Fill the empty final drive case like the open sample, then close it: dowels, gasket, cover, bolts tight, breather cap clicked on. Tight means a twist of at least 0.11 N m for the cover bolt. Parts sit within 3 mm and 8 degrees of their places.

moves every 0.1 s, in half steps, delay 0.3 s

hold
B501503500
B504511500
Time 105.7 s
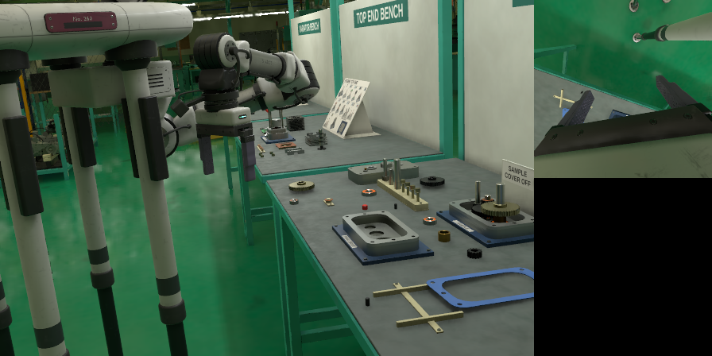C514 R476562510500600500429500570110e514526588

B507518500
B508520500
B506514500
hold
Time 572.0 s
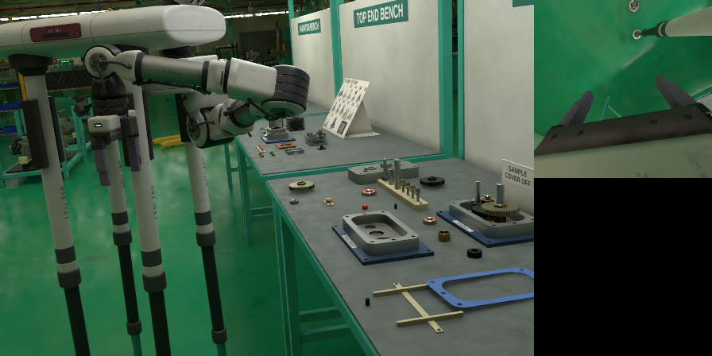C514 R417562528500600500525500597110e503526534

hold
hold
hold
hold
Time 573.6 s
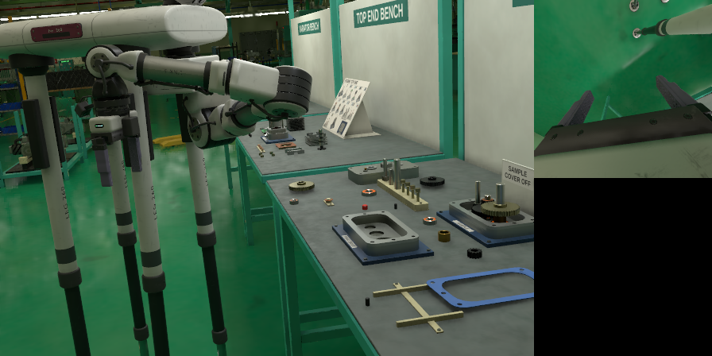C514 R420562526500600500525500597110e506526532

hold
hold
hold
hold
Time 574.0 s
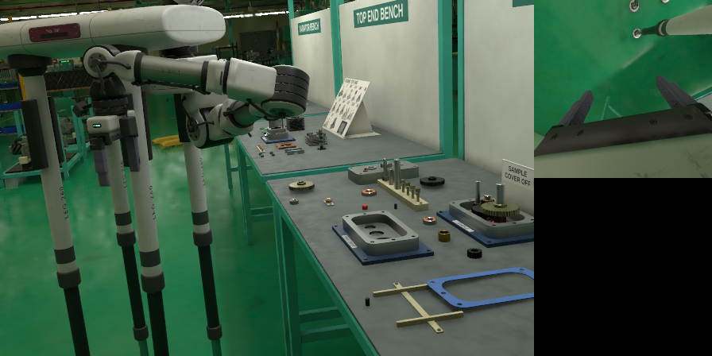C514 R418562527500600500525500597110e506526532

B494503500
B485509500
B480512500
B483510500
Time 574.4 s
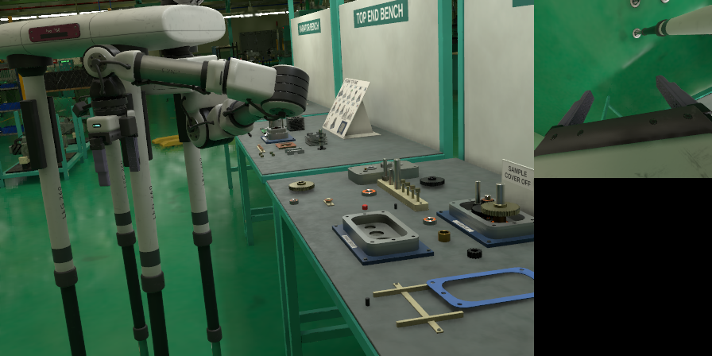C514 R418562527500600500525500597110e506526532

hold
hold
hold
hold
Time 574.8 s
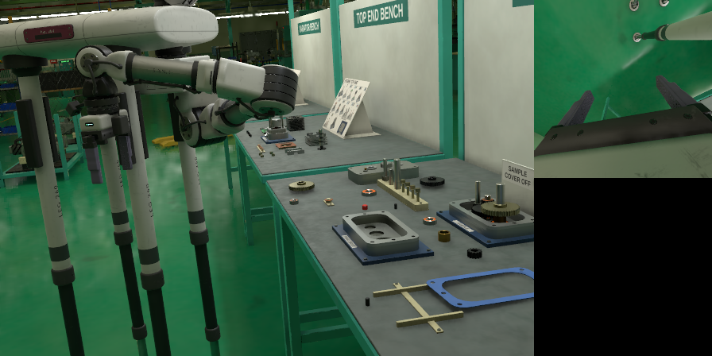C514 R412562533501600500525500597110e499526538

hold
hold
hold
B503498500
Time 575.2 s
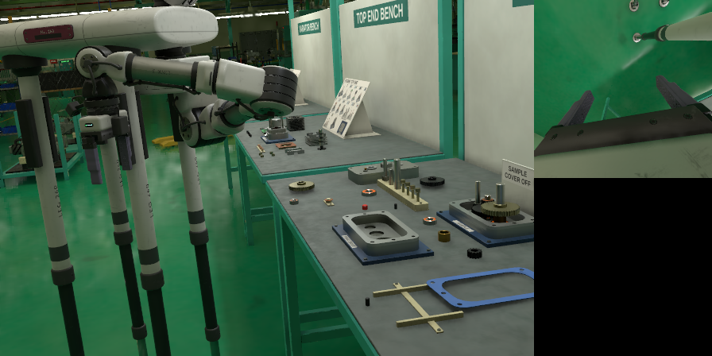C514 R413562533500600500525500597110e500526538

B511494500
B519489500
B520488500
B512493500
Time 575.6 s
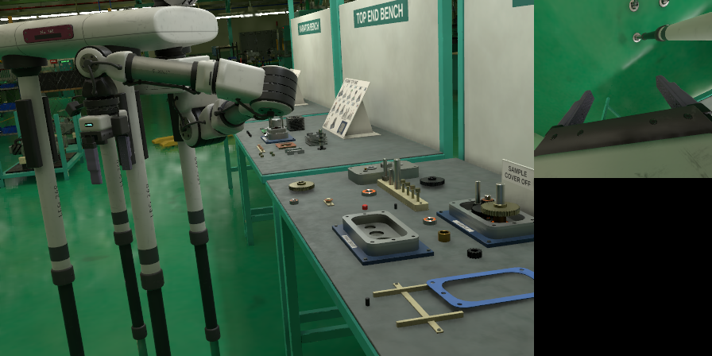C514 R413562532500600500525500597110e501526536

hold
hold
hold
hold
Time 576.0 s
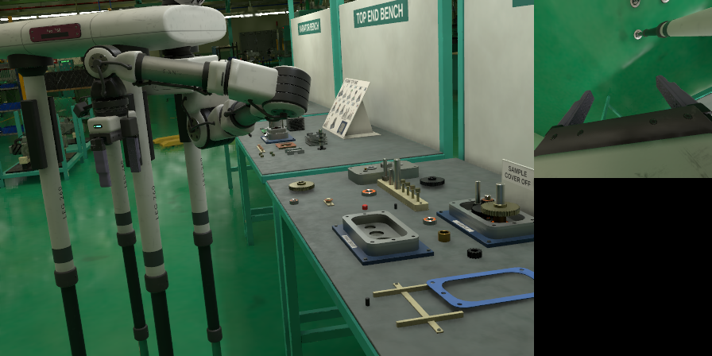C514 R419562526500600500525500597110e506526532

hold
hold
hold
hold
